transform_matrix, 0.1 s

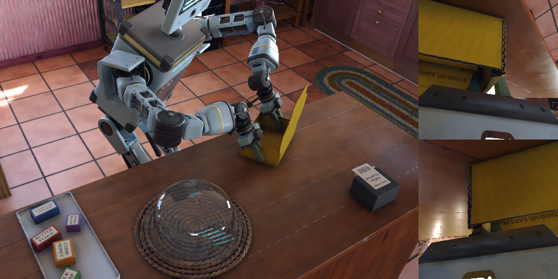R 594 -140 26, 59 2 -81, -4 100 0, 9. L 588 88 34, 57 0 -82, 0 100 0, 26. Base. Camera 936 -1364 1104, -33 71 -63, 89 45 5
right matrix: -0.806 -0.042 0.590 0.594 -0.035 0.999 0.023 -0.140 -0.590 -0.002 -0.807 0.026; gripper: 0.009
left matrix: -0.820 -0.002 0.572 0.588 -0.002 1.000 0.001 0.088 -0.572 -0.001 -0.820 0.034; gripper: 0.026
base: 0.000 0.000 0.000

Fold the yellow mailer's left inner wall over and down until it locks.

right matrix: -0.821 -0.050 0.569 0.596 -0.032 0.999 0.043 -0.142 -0.570 0.017 -0.822 0.017; gripper: 0.000
left matrix: -0.820 -0.020 0.572 0.590 0.013 0.998 0.054 0.079 -0.573 0.052 -0.818 0.028; gripper: 0.016
